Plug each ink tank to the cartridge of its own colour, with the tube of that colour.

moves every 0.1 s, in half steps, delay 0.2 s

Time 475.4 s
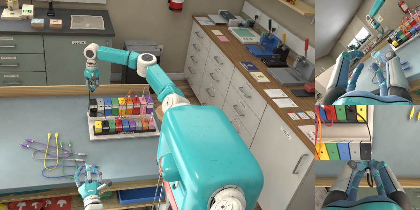C534 R440736614501600497414503551004t500495621i505500622m500512623r488500622e509682595 L458736470469474592595500532029t500521623i522500623m500478623r478500623e512727364

Rt499528474i461502454m499456447r543502449
R500498500501500502500t499528474i461502454m499456446r543502449
Rt499528474i461502454m499456446r543502449
Rt499528474i461502454m499456446r543502448
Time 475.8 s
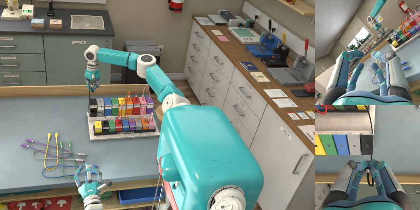C534 R439737617500600500414500551004t500495621i505500622m500512623r488500622e509682595 L458736470469474592595500532029t500521623i522500623m500478623r478500623e512727364

R505500493501500502500t499528474i461502454m499456446r543502448
R508508482503500505500t499528475i462502455m499456447r543502449
R510516473507500508500t499528475i462502455m499456447r543502449
R512522465509500511500t499528475i462502455m499456447r543502448
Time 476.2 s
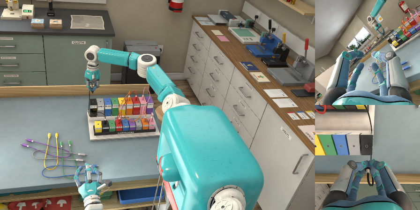C534 R440739615498600501414497551004t500495621i505500622m500512623r488500622e512680596 L458736470469474592595500532029t500521623i522500623m500478623r478500623e512727364

R512526465506500510500t499528475i462502455m499456446r543502448
R511526475t499528475i462502455m499456446r543502448
R506522490501500502500t499528475i462502455m498456446r543502448
R502514499t499527475i462502455m498456446r543502447
